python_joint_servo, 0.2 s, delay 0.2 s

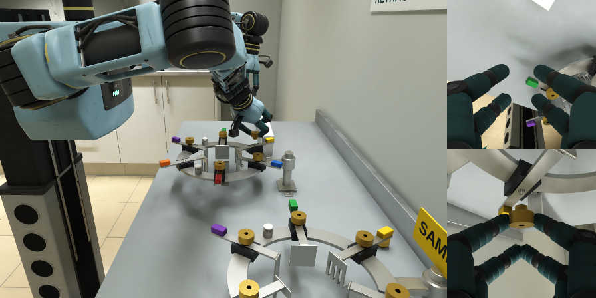R joints 107 15 -116 108 -120 30 147, 455 132 160, 35 61 -71, -86 50 0, 18, tips 19 -17 130, 19 18 131, -19 5 127, -19 -6 126. L joints 127 65 -123 108 -67 91 -25, 415 291 215, -15 -8 -99, 45 -89 0, 24, tips 18 20 131, 19 -20 131, -19 -20 131, -19 20 131. Torso joints 705. Base. Camera 382 -721 452, -3 92 -39, 100 3 0
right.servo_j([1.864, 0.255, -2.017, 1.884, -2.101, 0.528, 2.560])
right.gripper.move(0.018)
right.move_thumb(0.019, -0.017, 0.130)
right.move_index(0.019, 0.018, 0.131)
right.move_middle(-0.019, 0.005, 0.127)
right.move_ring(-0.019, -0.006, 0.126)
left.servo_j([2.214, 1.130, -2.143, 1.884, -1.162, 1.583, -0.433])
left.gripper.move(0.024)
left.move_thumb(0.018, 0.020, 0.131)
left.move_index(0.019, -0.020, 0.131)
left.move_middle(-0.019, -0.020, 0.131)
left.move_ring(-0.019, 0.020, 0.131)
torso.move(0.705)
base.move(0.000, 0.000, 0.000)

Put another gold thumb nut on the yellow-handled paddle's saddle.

right.servo_j([1.790, 0.285, -2.001, 1.892, -2.236, 0.523, 2.618])
right.gripper.move(0.003)
right.move_thumb(0.019, 0.005, 0.120)
right.move_index(0.019, -0.017, 0.112)
right.move_middle(-0.019, -0.014, 0.115)
right.move_ring(-0.019, 0.013, 0.115)
left.move_index(0.019, -0.021, 0.131)
left.move_middle(-0.019, -0.019, 0.131)
left.move_ring(-0.019, 0.019, 0.131)
